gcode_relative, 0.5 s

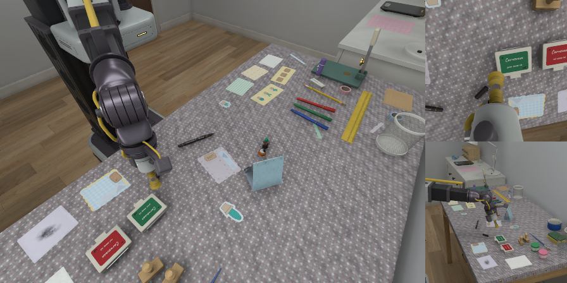R 686 -286 71, 28 -13 -95, 7 -98 16, 40. Camera 933 -381 490, -42 50 -76, 77 64 0

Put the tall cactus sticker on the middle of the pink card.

G91 G1 X94.4 Y53.0 Z-5.9 A-0.4 B-0.7 C6.8 S40.0
